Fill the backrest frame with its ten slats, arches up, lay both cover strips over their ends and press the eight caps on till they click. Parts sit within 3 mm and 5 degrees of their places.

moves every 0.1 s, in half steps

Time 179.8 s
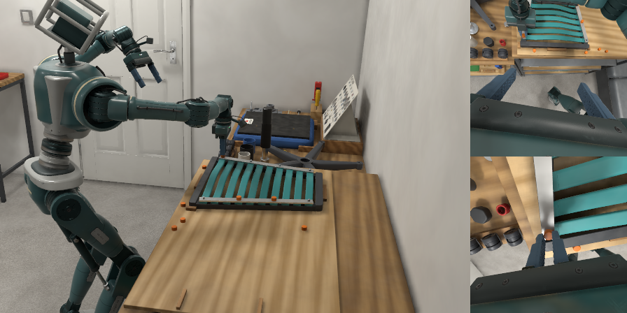C522 R494693728500600499485499401009e472628657 L424620725553579471460494409110e362595805

hold
hold
hold
R500502500
R500512500e501498506
R500524500
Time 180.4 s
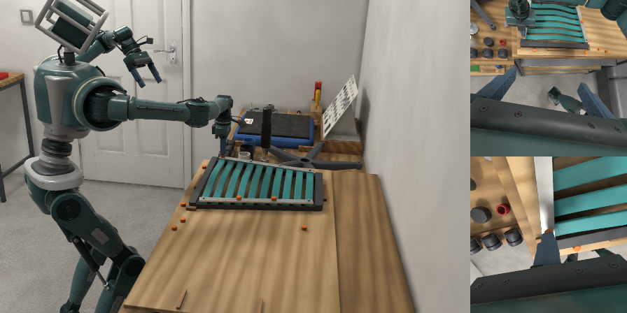C522 R494694728500600499485499401000e472627657 L424620725553579471460494409110e362595805

R501532498
R501544498
R501544498
hold
hold
hold
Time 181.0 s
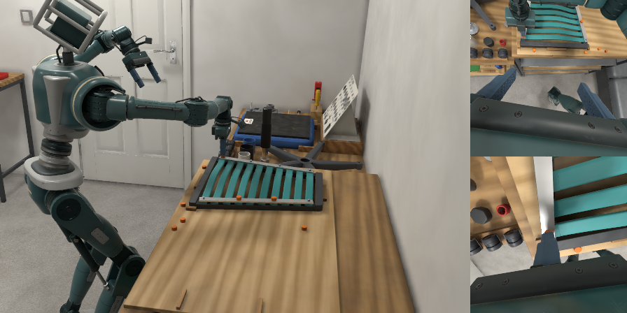C522 R494695728501600500485500401000e472628657 L423620725554579471460494409110e362595805

R500528500
R500512497
R496486489
R490464474500500500532
R482460449
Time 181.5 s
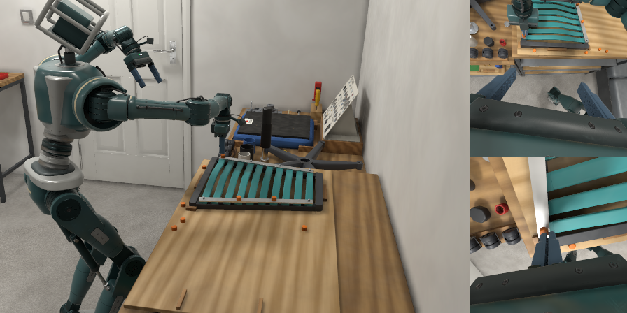C522 R492690724501600499485499401007e473626654 L424620725553579471460494409110e362595805

R474478424
R468494407
R464500398
R461502396
R463502394
